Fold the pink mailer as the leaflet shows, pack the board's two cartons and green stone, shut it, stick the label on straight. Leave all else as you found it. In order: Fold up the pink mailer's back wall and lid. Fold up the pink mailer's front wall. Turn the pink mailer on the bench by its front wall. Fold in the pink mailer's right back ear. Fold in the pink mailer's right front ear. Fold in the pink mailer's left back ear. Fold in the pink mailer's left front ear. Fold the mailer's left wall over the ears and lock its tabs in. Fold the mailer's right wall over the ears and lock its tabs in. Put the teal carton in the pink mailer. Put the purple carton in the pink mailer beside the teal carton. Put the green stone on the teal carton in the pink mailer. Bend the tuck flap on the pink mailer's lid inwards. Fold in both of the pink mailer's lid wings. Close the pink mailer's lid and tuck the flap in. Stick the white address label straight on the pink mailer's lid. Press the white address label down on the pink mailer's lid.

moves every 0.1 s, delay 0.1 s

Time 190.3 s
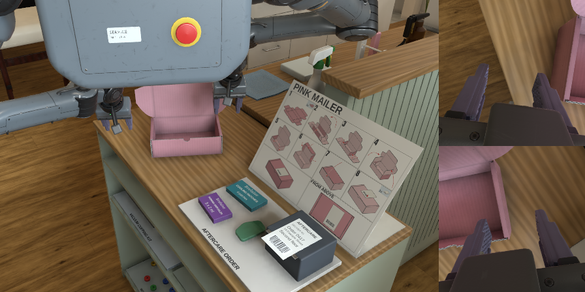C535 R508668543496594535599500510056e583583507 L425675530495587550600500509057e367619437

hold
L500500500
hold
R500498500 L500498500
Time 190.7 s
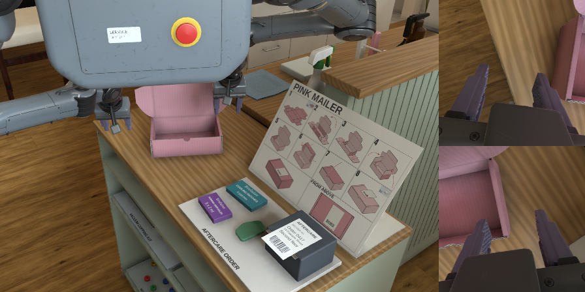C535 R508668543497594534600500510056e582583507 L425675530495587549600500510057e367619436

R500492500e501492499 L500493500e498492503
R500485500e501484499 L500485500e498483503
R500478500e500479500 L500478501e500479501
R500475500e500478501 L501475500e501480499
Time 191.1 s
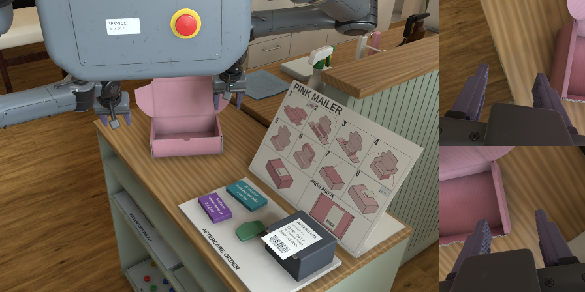C535 R508663543497594534600500510056e583580507 L425670531495587550600500510057e366615437

R500476500e500479501 L501476499e501480499
R500479500e500479500 L500479500e500480500
R500483500e500480499 L499482500e500480501
R500488500e500482498 L499488500e500480501
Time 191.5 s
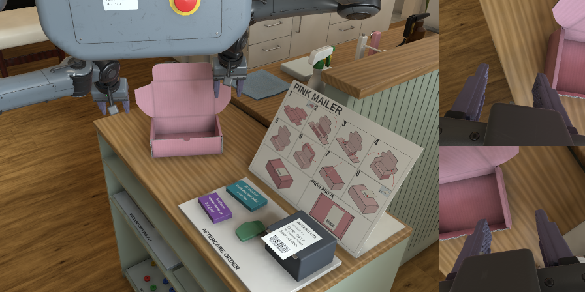C535 R508652543497594534600500510056e583570508 L425660531495587549600500510057e367606436

L500496500
hold
hold
hold
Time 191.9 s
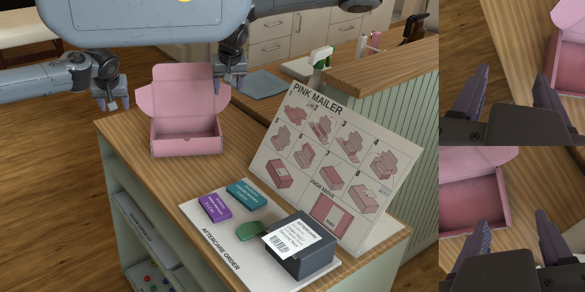C535 R508650542497594534600500510056e582566507 L425658531495587549600500510057e367601437

hold
B499502500
B496511499
B490525497
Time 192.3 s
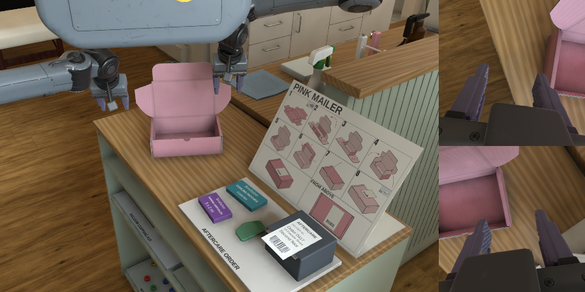C535 R507650542497594534600500510056e582566507 L424658530495587550600500510057e366601437

B484538495
B481546494
B481548494
B482542495
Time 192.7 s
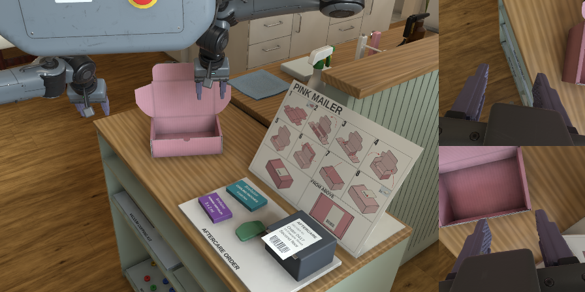C535 R493650532497594534600500508056e569566497 L410658521496587549600500508057e353601430

B486530497
B492515498
hold
hold
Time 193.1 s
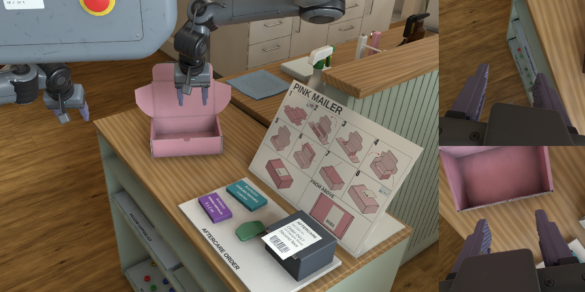C535 R482650525498594534600500507056e557566488 L399658515496587550600500507057e339601423

hold
hold
hold
hold
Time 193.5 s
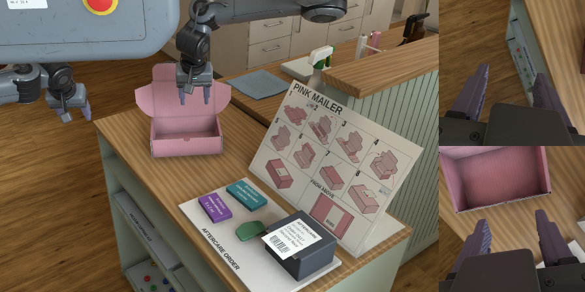C535 R484650526498594534600500507056e557566488 L400658515496587550600500507057e340601423

R512507484498494499515
R524515468497489499500
R530518461496488499500
R529518461496487499500
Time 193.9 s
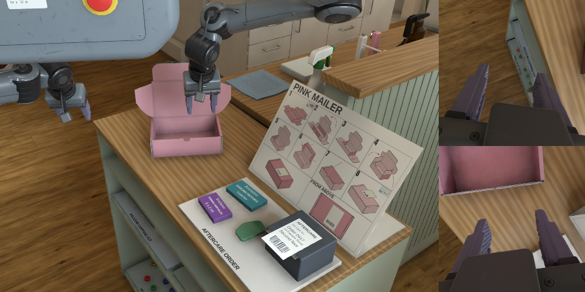C535 R490655516496595531598499518056e563564483 L400658515497587550600500507057e340601423

R527517463497487499500
R528517462497487499500
R528517462496487499500
R528517463496487499500
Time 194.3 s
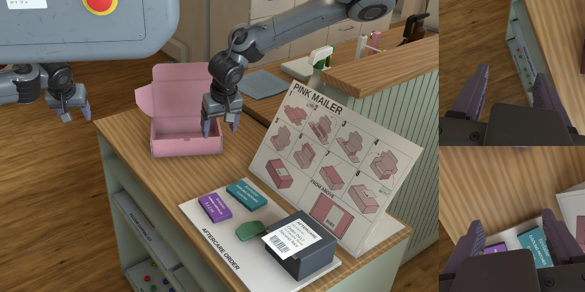C535 R503662499492597524593499537071e575558469 L400658515497587550600500507057e340601423

R526518465496486499500
R525519467496485498500
R522523471497488499500e504495493
R518529475497492499500e500504497
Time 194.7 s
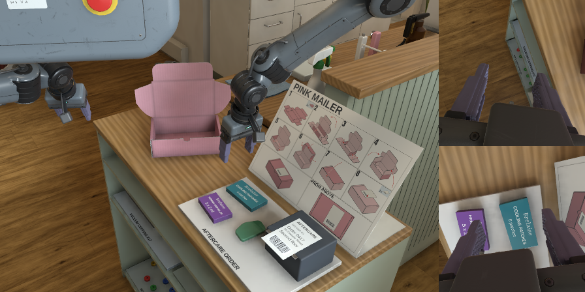C535 R514671484490598516583499556071e580553461 L400658515497587550600500507057e340601423

R513537483499495499500e495515500
R509541487
R504526494500500500500
R501508499
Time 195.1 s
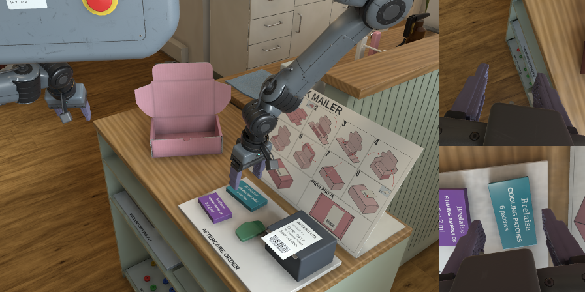C535 R519686477490598514580500561071e578558461 L400658515496587550600500507057e340601423

hold
hold
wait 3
R500499500
hold
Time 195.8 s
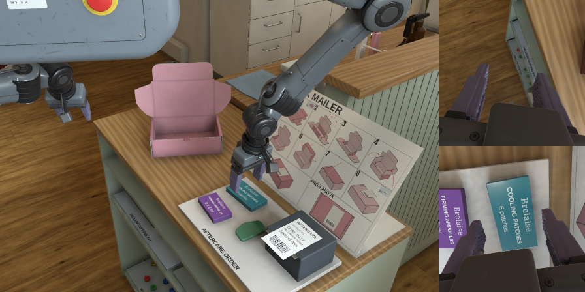C535 R519687477490598514580500560071e577560461 L400658515496587550600500507057e340601423

hold
hold
R500514500
R500527500
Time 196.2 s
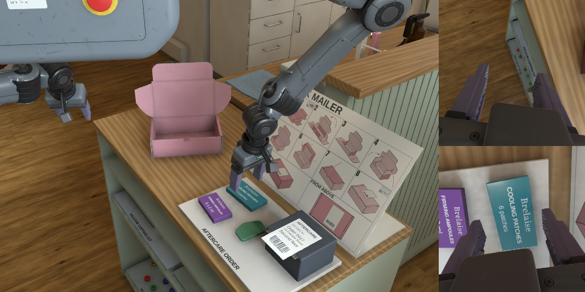C535 R519687477490598514580500560071e577559461 L400658515497587550600500507057e340601423

R499525500
R500516500
R501508501
hold
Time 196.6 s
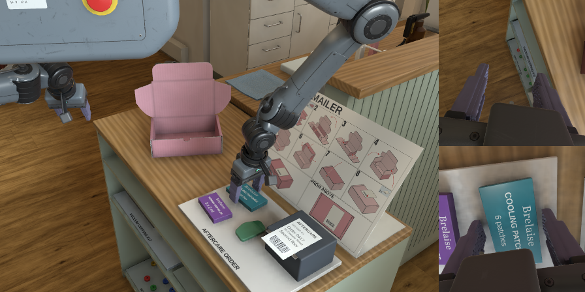C535 R519697477490598514580500560071e574566462 L400658515496587550600500507057e340601423

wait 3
R500500499500500500497
hold
hold
R500500500500500500497
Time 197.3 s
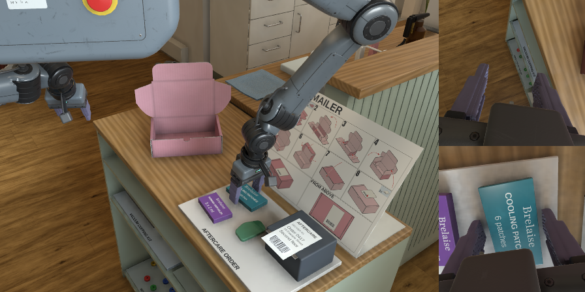C535 R519697477490598514580500560071e573567462 L400658515496587550600500507057e340601423

R500500500500500500497
hold
R500500500500500500497
hold
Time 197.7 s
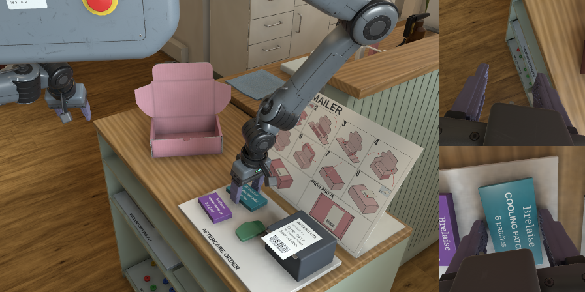C535 R519697477490598514580500560065e573567462 L400658515496587550600500507057e340601423

R500500500500500500497
hold
R500500500500500500497
hold
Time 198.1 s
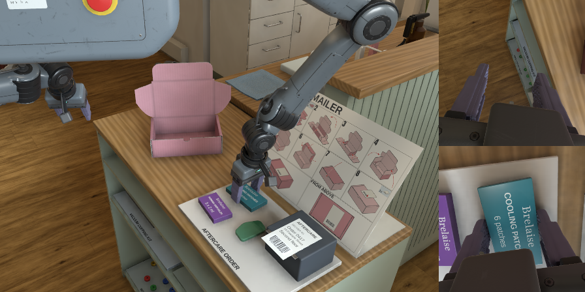C535 R519697477490598514580500560060e573567462 L400658515496587550600500507057e340601423

R500500500500500500497
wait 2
R500500500500500500497
R500499500
R500496500
R500490501
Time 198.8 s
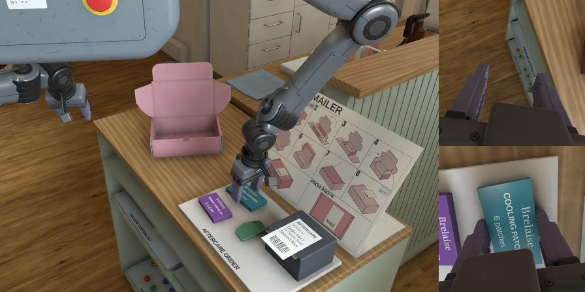C535 R519697477490598514580500560057e573567462 L400658515496587550600500507057e340601423

R500474502
R498459504
R492456511
R485461518500501500500
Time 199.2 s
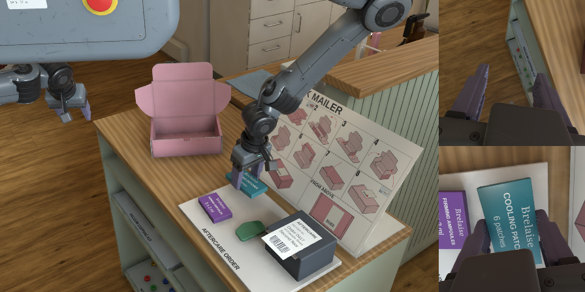C535 R519684478490599514580499560057e578559460 L400658515497587550600500507057e340601423

R478472527500506500500
R474484533499510500500e489508522
R470494537500510501500e482515528
R469499538500509500500e477521527
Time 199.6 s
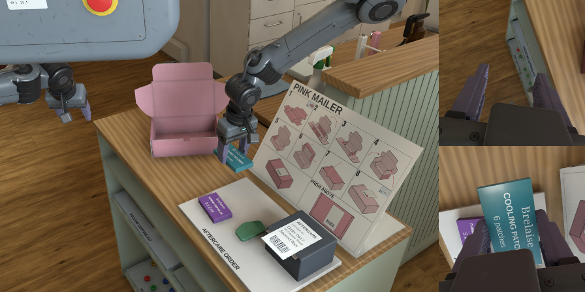C535 R508673491491598515586500552057e577557465 L400658515496587550600500507057e340601423

R469501537500509500500e474522527
R469502538500509500500
R470502539500509500500
R469501538500509500500
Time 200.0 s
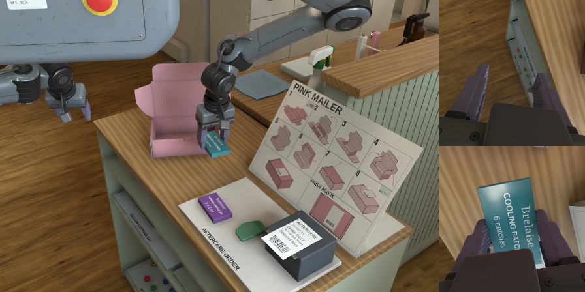C535 R495674508493598516592500539057e566566477 L400658515496587550600500507057e340601423

R469501538500508500500
R469501538500508500500
R470501538500509500500e462510524
R470502538500509500500
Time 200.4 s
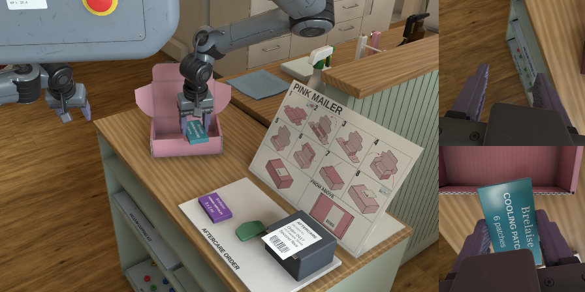C535 R481674525495598517596500527057e551574488 L400658515496587550600500507057e340601423

R470501538500509500500
R470503536500509500500
R474512532500507500500
R480519525500505499500
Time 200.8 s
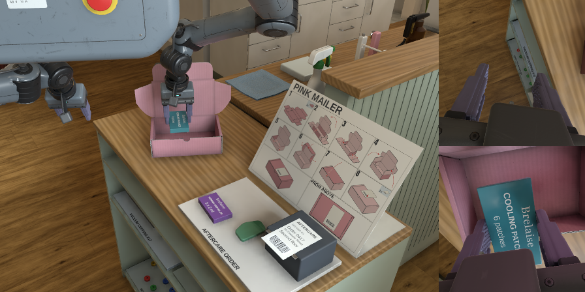C535 R468676542497599517599501513057e533577497 L400658515496587550600500507057e340601423

R489514513
R496504504501500500500
hold
hold
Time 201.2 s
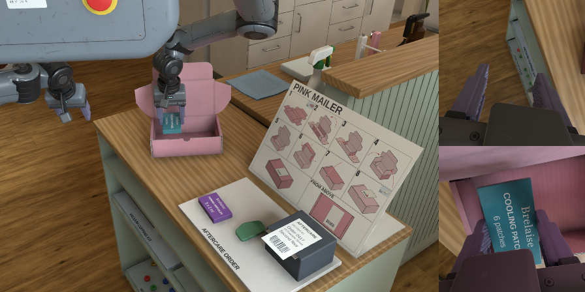C535 R464681547498599517599500510057e523579499 L400658515496587550600500507057e340601423

R500500500
hold
R501509500
R500525500
R500535499e483510497
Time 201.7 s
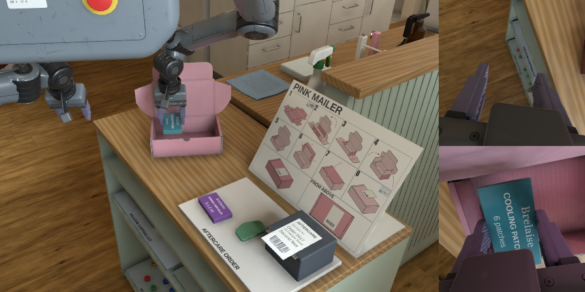C535 R464682547498598517599500511057e522580499 L400658515497587550600500507057e340601423

R499536499e480510496
R500529501e482509495
R500519500
R500510500
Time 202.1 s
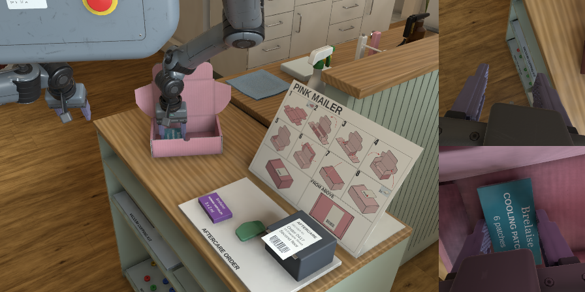C535 R464697547498599517599500511057e514585497 L400658515496587550600500507057e340601423

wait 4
R500501499
hold
hold
R500501499500500500511
hold
hold
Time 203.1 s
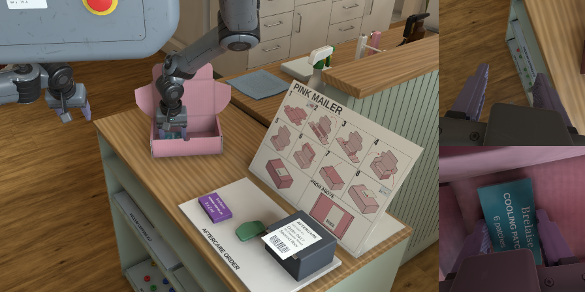C535 R464700547498598517599500511057e512585496 L400658515496587550600500507057e340601423

hold
hold
hold
R500497500
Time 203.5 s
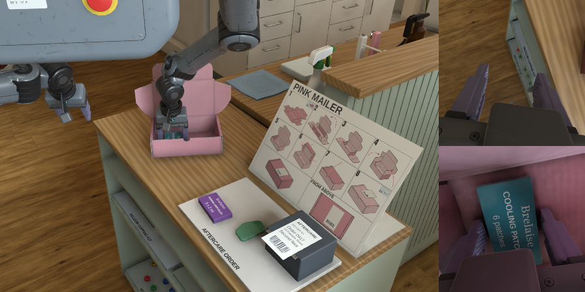C535 R464700546498599517599500511068e512586496 L400658515496587550600500507057e340601423

R500493500
R500480500
R500461501
R501449499e529482508
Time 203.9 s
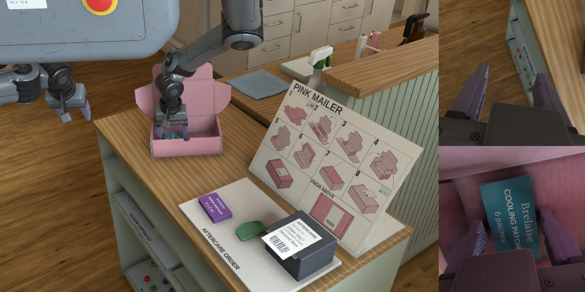C535 R464696546498598517599500511068e516584497 L400658515496587550600500507057e340601423

R503448496e528482507
R507459483500499500500e529487500
R514476466499496500500
R520491453499493500500
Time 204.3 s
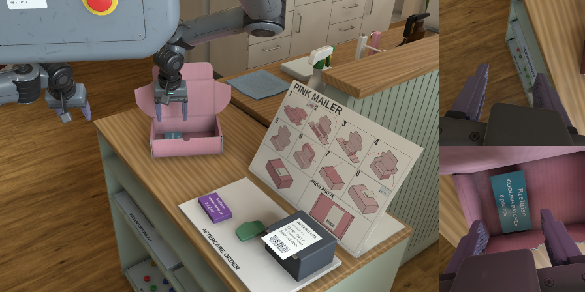C535 R465674543498598518599500511068e529577499 L400658516497587550600500507057e340601423

R521499450500493500500
R521501450500494500500
R520501450499494500500e532495481
R521501450499493500500e530493481
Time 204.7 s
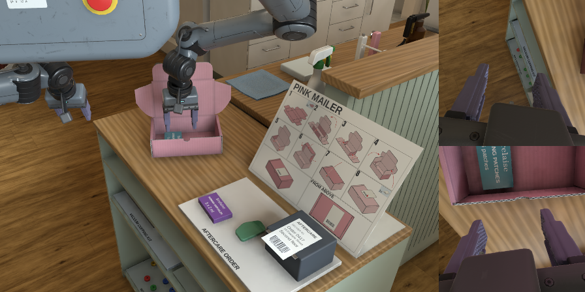C535 R474672522496598518598500521068e545577490 L400658515497587550600500507057e340601423

R521501451500493500500e529493479
R521501450500494500500e528492477
R521500450500494500500e527490476
R521501450500493500500
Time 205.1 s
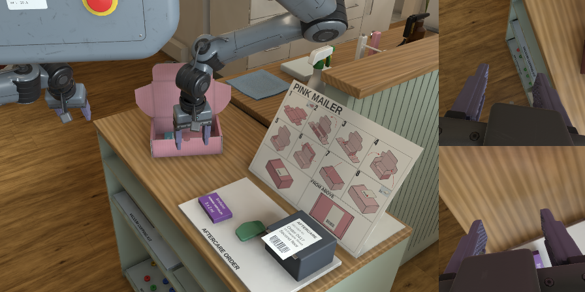C535 R483672500495598517595500531068e558573481 L400658515497587550600500507057e340601423

R521501450499493500500
R520505451499493500500
R519511453500493501500
R516523461500494500500e508499484
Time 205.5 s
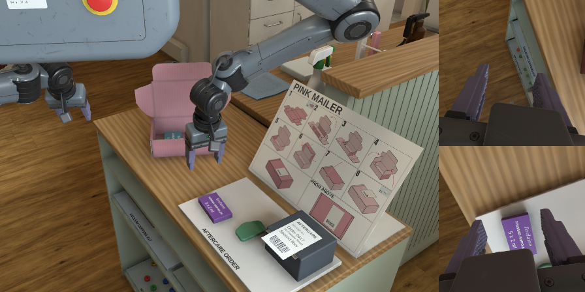C535 R492673478493599515591500541068e569568469 L400658515497587550600500507057e340601423

R512537473e495512493
R505534486e492515497
R502517494501500501500
hold
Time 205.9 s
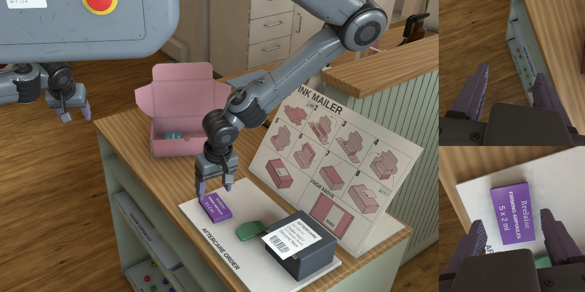C535 R498686465493599515589500546068e569572464 L400658515496587550600500507057e340601423

hold
hold
hold
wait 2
R499500501
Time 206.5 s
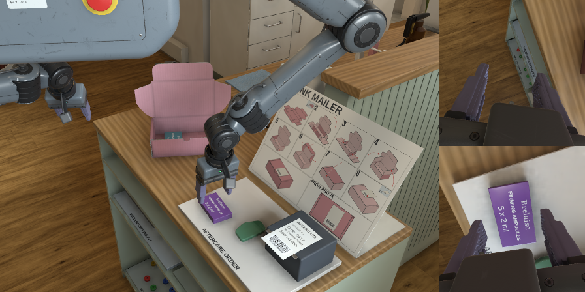C535 R498687465492598516589500545068e569572464 L400658515496587550600500507057e340601423

hold
hold
hold
R501514500
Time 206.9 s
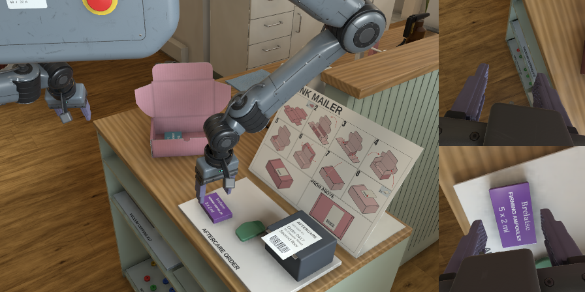C535 R498687465492598516589500545068e569572464 L400658515496587550600500507057e340601423

R501527500
R500525500
R500516500
R500508500
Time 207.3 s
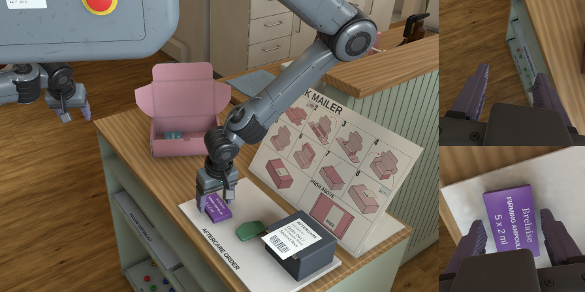C535 R498696465492598516589500545068e566577464 L400658515496587550600500507057e340601423

R500502500
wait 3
R500500500500500500497
hold
hold
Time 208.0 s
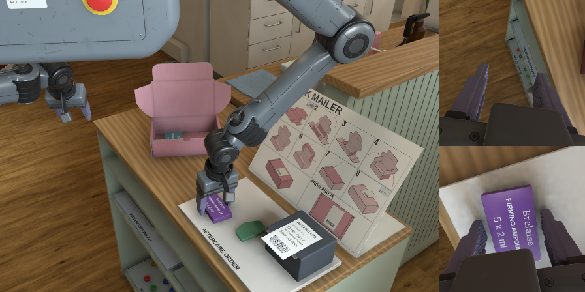C535 R498697465492598516589500545068e565578464 L400658515496587550600500507057e340601423

R500500500500500500497
hold
R500500500500500500497
hold
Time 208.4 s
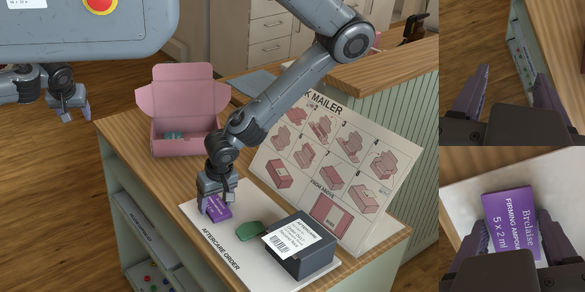C535 R498697465492598516589500545059e565578464 L400658515496587550600500507057e340601423

R500500500500500500497
hold
R500500500500500500497
hold
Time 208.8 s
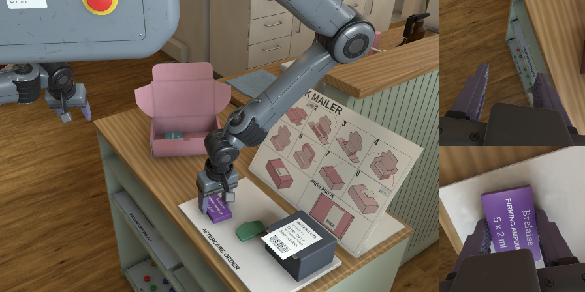C535 R498697465492598516589500545055e565578464 L400658515496587550600500507057e340601423

R500500500500500500497
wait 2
R500500500500500500497
hold
R500499500
R500496500
R500489501
R500473502e511484503
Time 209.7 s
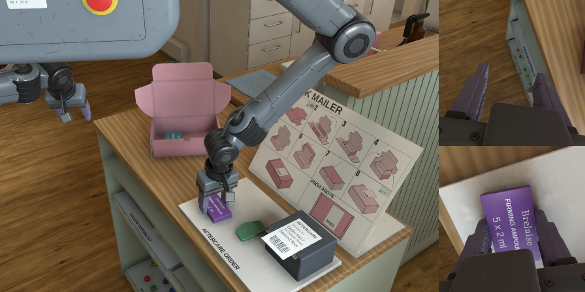C535 R498697465492598516589500545054e565577464 L400658515496587550600500507057e340601423

R499457505
R498454515
R496460526
R493474539500504500500
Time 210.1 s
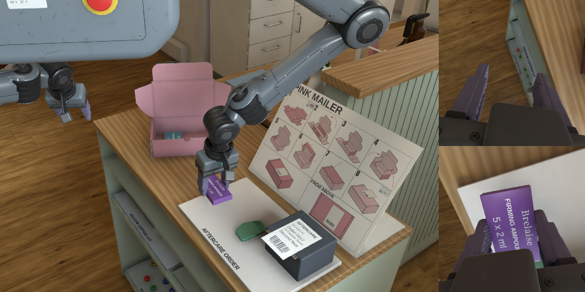C535 R498681468492598516589500545054e571568465 L400658515497587550600500507057e340601423

R491486547500509500500
R490495551499509500500e484506524
R491500551499507500500e481507525
R491502552500507499500e481508523
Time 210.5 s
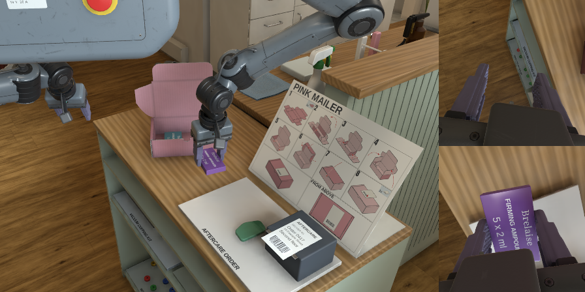C535 R494673487493598516593500537054e569567472 L400658515496587550600500507057e340601423

R491502550500507499500e480507522
R490502551500506500500e479506522
R491502552500506500500e478506521
R491501551500507500500e477506520
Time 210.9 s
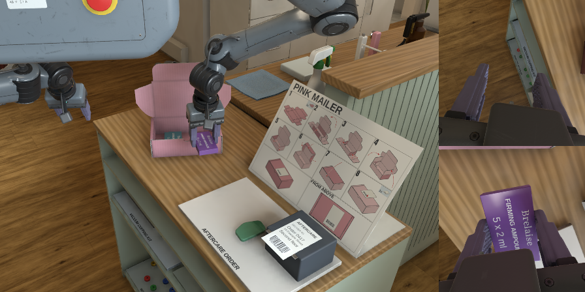C535 R490674510495599517596500527054e560570482 L400658515496587550600500507057e340601423

R491501550500507500500e476505520
R491502551500506500500e473504520
R491503550501506500500e471504520
R492512545501506500500e470506517
